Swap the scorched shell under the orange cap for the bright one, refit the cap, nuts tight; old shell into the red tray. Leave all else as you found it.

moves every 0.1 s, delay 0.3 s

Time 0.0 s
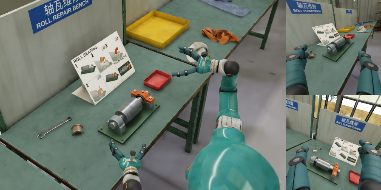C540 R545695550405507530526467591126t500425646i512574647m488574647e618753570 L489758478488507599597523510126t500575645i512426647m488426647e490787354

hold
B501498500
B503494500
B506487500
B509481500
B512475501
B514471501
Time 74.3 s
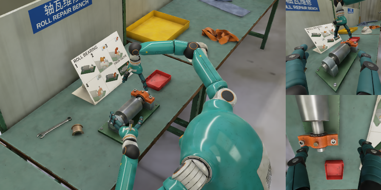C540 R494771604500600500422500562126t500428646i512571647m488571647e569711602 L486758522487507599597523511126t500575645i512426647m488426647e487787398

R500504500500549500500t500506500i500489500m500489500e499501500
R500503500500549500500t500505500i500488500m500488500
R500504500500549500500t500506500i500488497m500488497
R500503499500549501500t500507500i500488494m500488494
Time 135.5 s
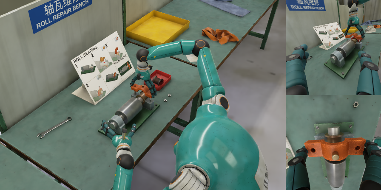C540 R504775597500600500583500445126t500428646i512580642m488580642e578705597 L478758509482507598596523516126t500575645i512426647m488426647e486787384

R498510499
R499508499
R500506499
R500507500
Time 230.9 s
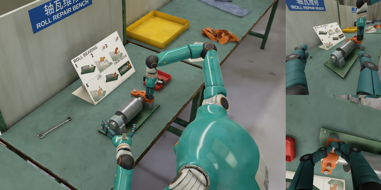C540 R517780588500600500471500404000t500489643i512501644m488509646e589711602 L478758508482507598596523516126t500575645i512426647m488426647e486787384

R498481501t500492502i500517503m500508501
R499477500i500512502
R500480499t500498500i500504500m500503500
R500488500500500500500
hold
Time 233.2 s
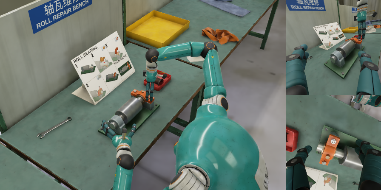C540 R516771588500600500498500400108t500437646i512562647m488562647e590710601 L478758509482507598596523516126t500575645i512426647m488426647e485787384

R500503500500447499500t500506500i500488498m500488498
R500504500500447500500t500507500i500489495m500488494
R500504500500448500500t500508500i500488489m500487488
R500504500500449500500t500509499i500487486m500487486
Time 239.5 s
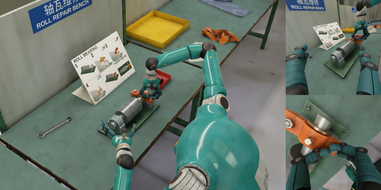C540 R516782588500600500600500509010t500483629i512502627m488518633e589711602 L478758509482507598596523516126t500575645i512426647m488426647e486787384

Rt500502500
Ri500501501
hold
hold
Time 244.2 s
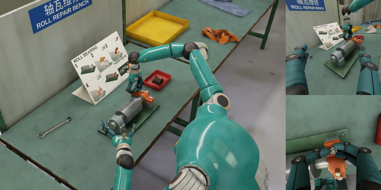C540 R494785604500600500572500569007t500485629i512507632m488512632e565708595 L478758509482507598596523516126t500575645i512426647m488426647e486787384

R501501499500519500500i500489492m500479487
R501501499500512500500i500494496m500478485
R501501499500505500500i500499500m500479485
Rt500519487i500495498m500476484
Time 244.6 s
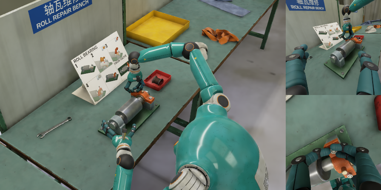C540 R493784604500600500589500545003t500486629i512499626m488513633e565707595 L478758509482507598596523516126t500575645i512426647m488426647e486787384

hold
Rt500515491m500481489
Rt500505497i500500499m500493496
Rt500499500i500502500m500501500
Rt500497499i500504500m500502499
R501501500500500500500t500496500i500505501m500504500
R501494500500496500500t500495500i500505501m500505500
R501485500500491500500t500492500i500517503m500510499
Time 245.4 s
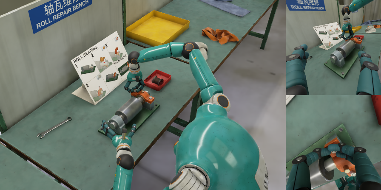C540 R493784604500600500591500542002t500486630i512497625m488513633e565707595 L478758509482507598596523516126t500575645i512426647m488426647e486787384

R500481500500485501500t500496500i500517504m500506499
R500484500500481501500t500499500m500502499
R500491500500487500500i500508502m500499499
hold
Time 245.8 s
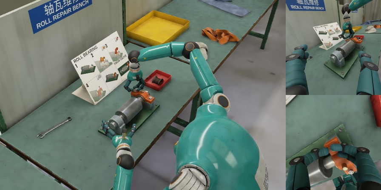C540 R494780604500600500587500550018t500479630i512508627m488520632e566706595 L478758509482507598596523516126t500575645i512426647m488426647e486787384

hold
hold
Rm500499500
hold
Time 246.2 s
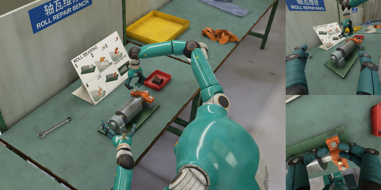C540 R494777604500600500578500562023t500479630i512519630m488520631e567705594 L478758509482507598596523516126t500575645i512426647m488426647e486787384

hold
R503484498501500501500t500492501i500509501m500508500
R508467495503500504500t500485503i500517506m500517505e519495504
R517461487508500509500t500483510i500520515m500520514e539500511
R526464480512500514500t500478515i500522514m500522514e553508515
R531466476514500517500t500474512i500526510m500526510
R531468475513500517500t500472506i500529504m500529504
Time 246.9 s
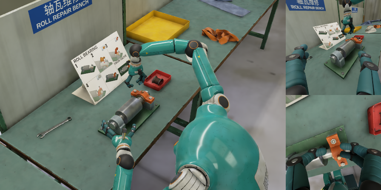C540 R496768602496600504578501562043t500470632i512530634m488530634e576704597 L478758509482507598596523516126t500575645i512426647m488426647e486787384

R525473480511500514500t500474502i500522502m500522502
R519481485508500510500t500482500i500514500m500513500
R510490492504500505500t500491499i500507499m500507499
R503497497i500504499
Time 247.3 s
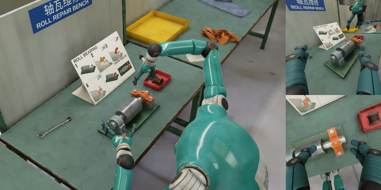C540 R508753592471593523577508563108t500438646i512563648m488563647e595713602 L478758509482507598596523516126t500575645i512426647m488426647e486787384

hold
R500501500500500499500
hold
hold
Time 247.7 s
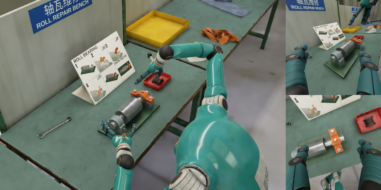C540 R511749589465589528576510564126t500425646i512573647m488573647e598715603 L478758509482507598596523516126t500575645i512426647m488426647e486787384

hold
hold
hold
hold
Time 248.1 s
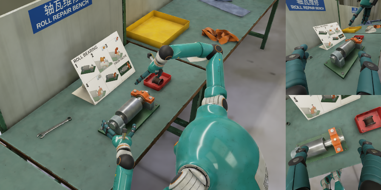C540 R511749589465589528576510564126t500425645i512574647m488573647e598715603 L478758509482507598596523516126t500575645i512426647m488426647e486787384

hold
hold
hold
hold
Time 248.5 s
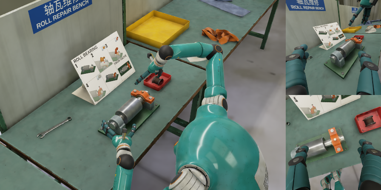C540 R511750589465590528576510564126t500425645i512574647m488573647e598715603 L478758509482507598596523516126t500575645i512426647m488426647e486787384

done
